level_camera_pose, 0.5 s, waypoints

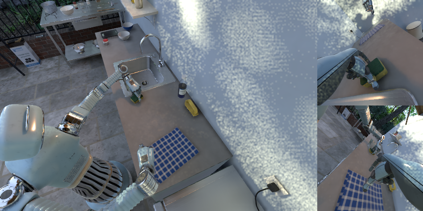R -95 820 253, 19 98 6, -30 0 95, 35, tips 17 48 128, 16 129 127, 7 70 82, -9 63 72, -20 61 63. L -225 946 801, 1 100 0, -64 0 76, 49, tips 16 -38 127, 16 -139 127, 7 -69 82, -9 -63 71, -21 -61 63. Camera 1885, -3 80 60, 100 3 0
R476705313519598506470500595035t500500500i500500500m500500500r500500500l500500500 L444736450501600500436500576049t500500500i500500500m500500500r500500500l500500500

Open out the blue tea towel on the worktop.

R473717323521597510455500589034t499501500m500499500l501500501 L444725446500600501434499575049i500499500m500500499l501500499
